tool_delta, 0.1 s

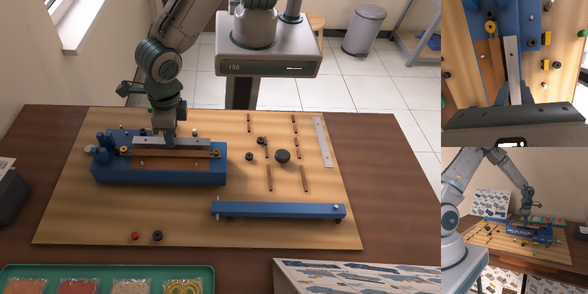R -109 544 470, 0 100 0, 1 0 100, 23. Base. Camera 646, 2 77 63, 100 -3 0

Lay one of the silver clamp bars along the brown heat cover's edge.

R501500504500500500489 B500500500
